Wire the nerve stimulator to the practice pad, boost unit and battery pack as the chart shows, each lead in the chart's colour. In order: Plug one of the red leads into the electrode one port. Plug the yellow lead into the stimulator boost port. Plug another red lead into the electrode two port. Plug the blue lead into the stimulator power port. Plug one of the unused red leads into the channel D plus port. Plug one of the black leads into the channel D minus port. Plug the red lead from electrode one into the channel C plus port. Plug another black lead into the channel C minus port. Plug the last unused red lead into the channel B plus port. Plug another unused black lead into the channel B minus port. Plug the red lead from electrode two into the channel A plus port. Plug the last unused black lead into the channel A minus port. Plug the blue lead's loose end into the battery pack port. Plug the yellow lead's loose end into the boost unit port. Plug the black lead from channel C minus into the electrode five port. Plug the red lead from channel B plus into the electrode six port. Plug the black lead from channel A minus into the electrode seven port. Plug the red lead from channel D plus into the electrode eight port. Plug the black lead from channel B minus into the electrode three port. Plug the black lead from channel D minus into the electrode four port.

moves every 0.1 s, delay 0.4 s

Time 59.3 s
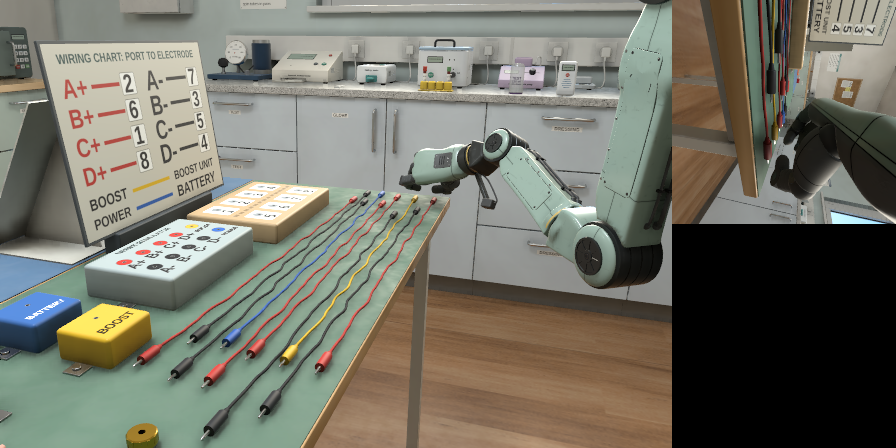C518 R554584584500556583401488509010t522535628i524577631m508552590r487548580e607578457

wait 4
R500502500
hold
hold
R500501500
hold
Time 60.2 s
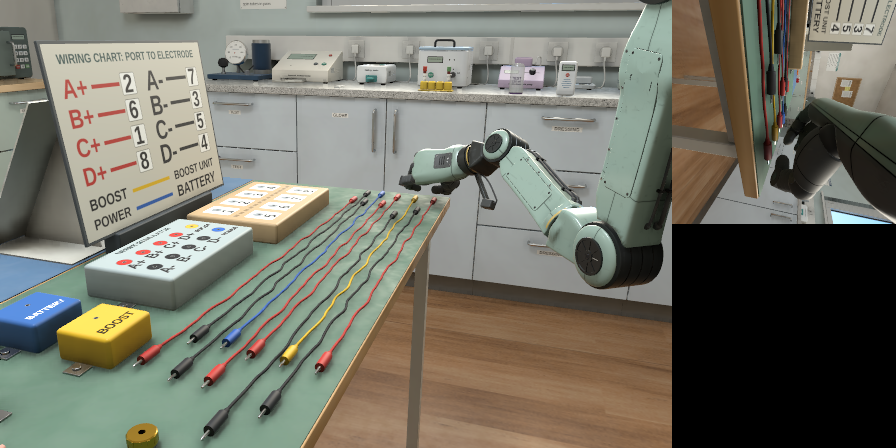C518 R553584584500556583401487508010t522535628i524577631m508552590r487548580e607578457

R501502500500499499500
R502503501500494497500
R504505501500489496500
R503507501500490497500
R501509501500493498500
R500510500500496498500
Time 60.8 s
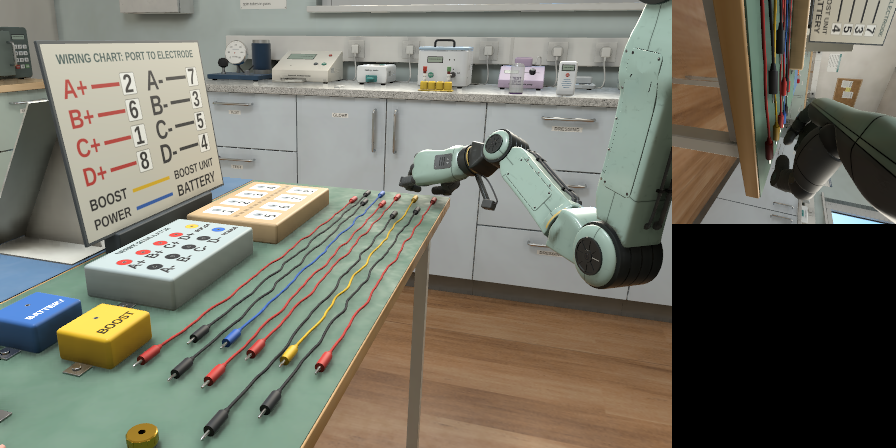C518 R554585584498556583401489505010t522535628i524577631m508552590r487548580e607578458

R501512499
R500515499
R499517499499500499500
hold
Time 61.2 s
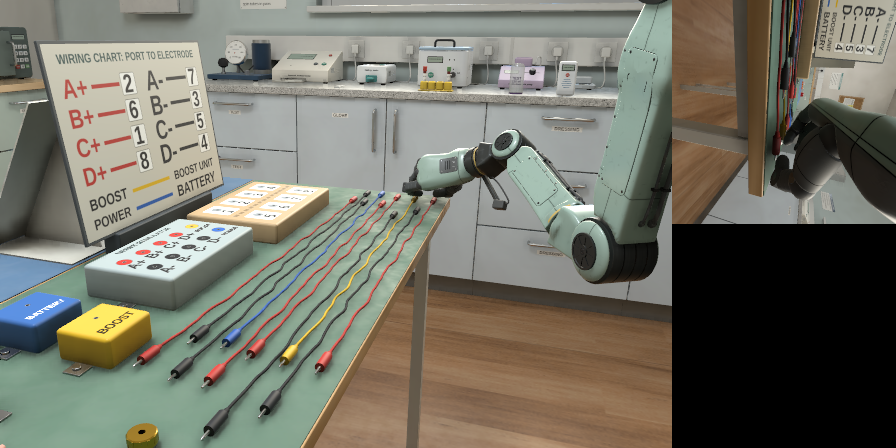C518 R554587584490555583400493493010t522535628i523577630m508552590r487548580e607577461

Ri499503502
Ri499503503
R499515500
Ri499504503
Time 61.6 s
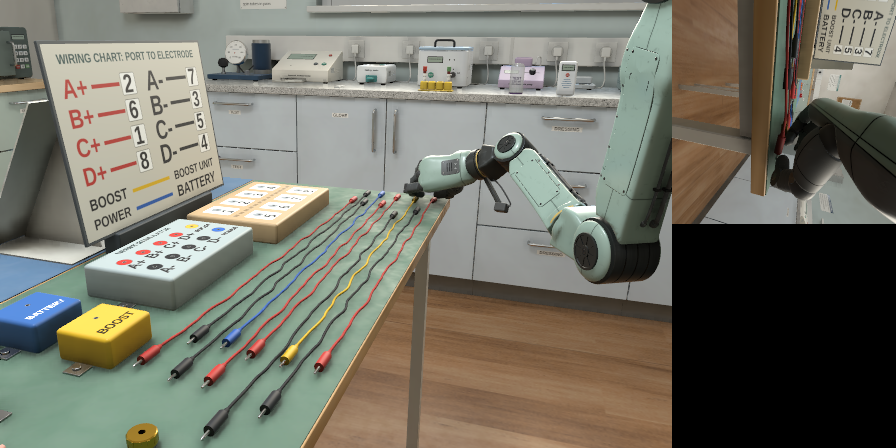C518 R555588584489554583401491493009t522535628i524575629m508552590r487548580e608577460

R498515500i499504504
hold
Rt501500501
Ri499505504
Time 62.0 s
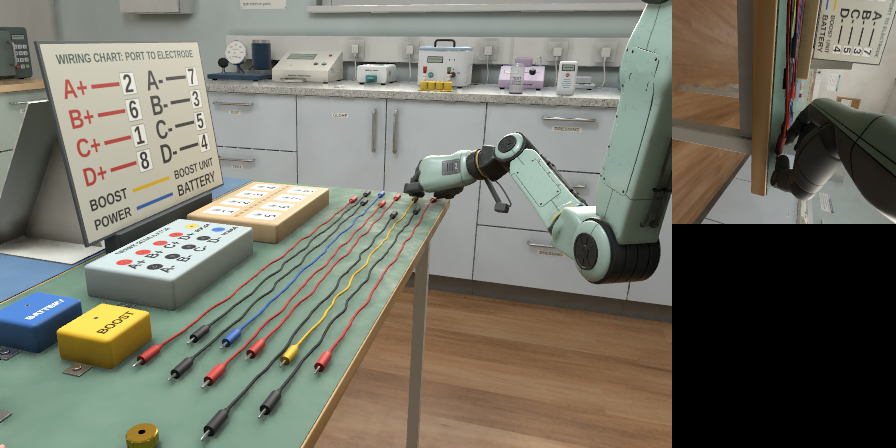C518 R555588584489555583401491493009t522535628i524576629m508552590r487548580e608578461

hold
Ri499506504
hold
Ri499506504
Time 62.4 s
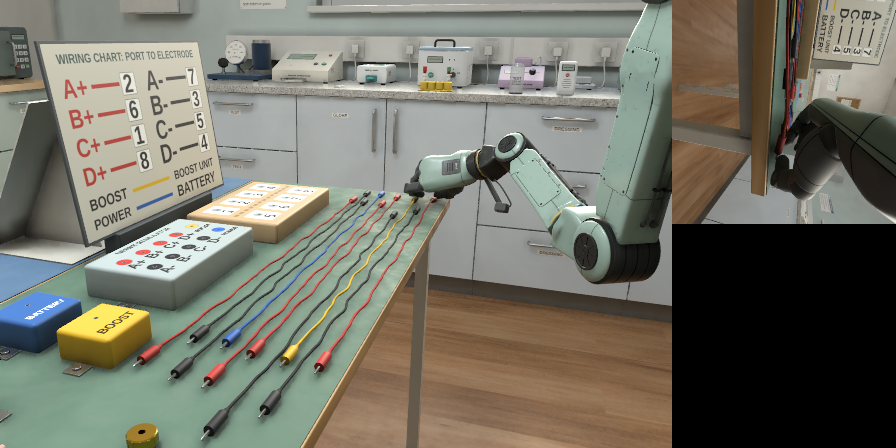C518 R555588584489555583401491493009t523535629i524576630m508552590r487548580e608578461

Rt500501499
hold
R498512500i499506504
R498506500
R498499500i499506504
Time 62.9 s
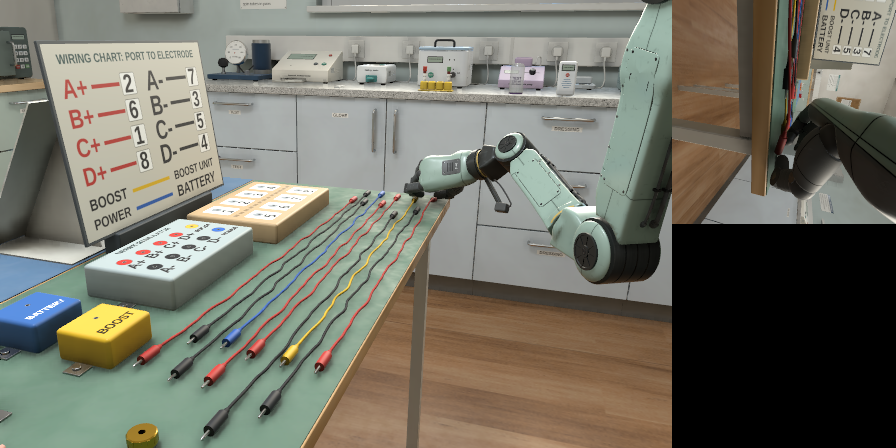C518 R555588584489555583401491493009t523536629i524576630m508552590r487548580e608578461

R499492500t500499500i499506503
R502488497i500501500
R504489490501501500500i501496497
R505496487500502500500i501495497
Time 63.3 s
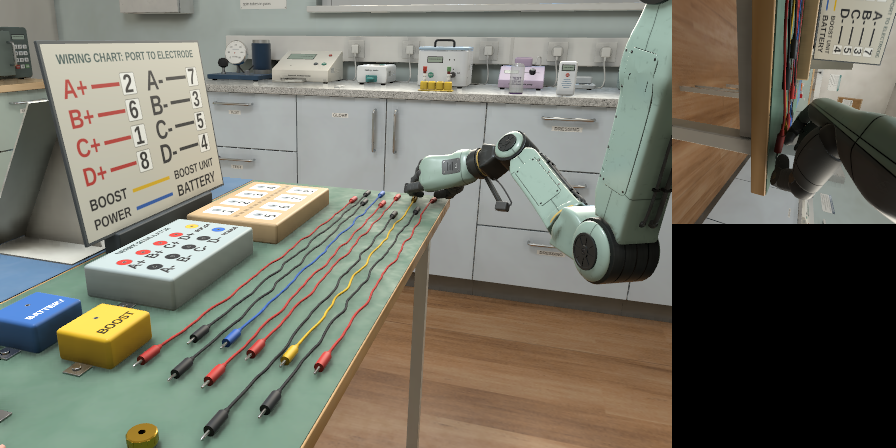C518 R554587584490556582401493493012t522536628i522582634m508552590r487548580e608578461

R505501488
R503502491i500498499
hold
hold
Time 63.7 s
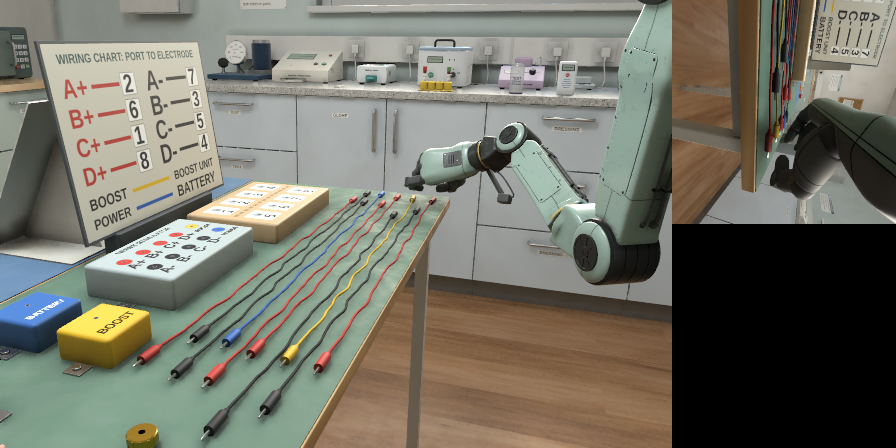C518 R556583581491556583400493494011t522535628i523579632m508552590r487548580e608578458

hold
hold
hold
hold
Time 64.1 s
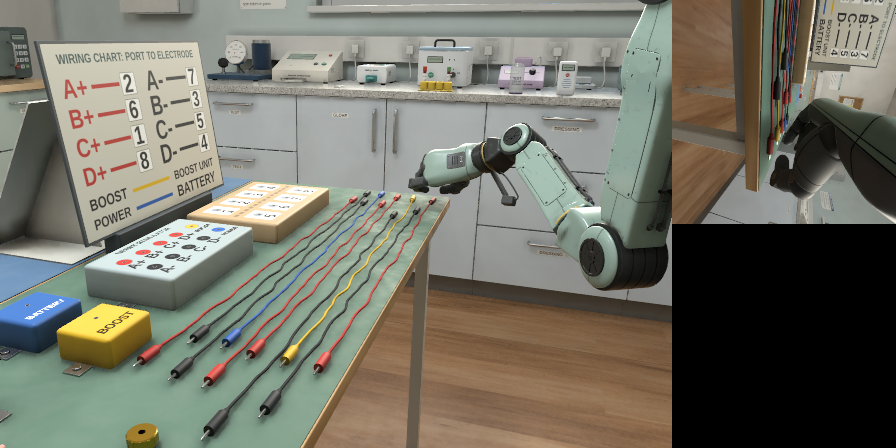C518 R557583579492556583400493495010t522535628i523577631m508552590r487548580e609578456

hold
R499508500500504500500
R499513500500507500500
R499514499
R500513499
R500511499
R500508500
hold
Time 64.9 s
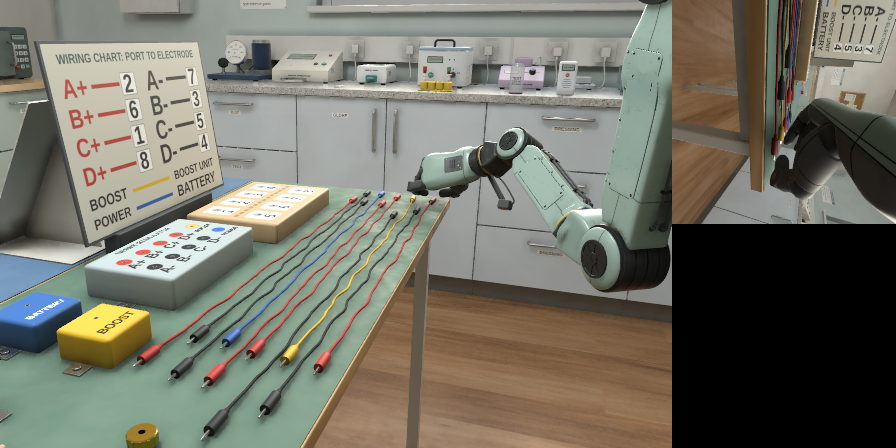C518 R557587579497556583400493501010t522535628i523577631m508552590r487548580e609578454

hold
Ri500498500
Rt502503501i501495500
hold
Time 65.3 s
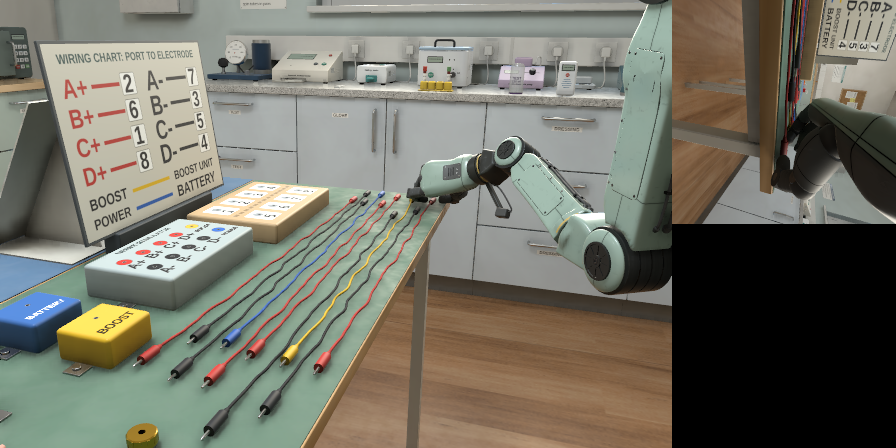C518 R557590579497555583400493501010t521536628i523577631m508552590r487548580e609578453

Rt502504501i501494500
R500506500i500494500
hold
Rt501502500i501494499
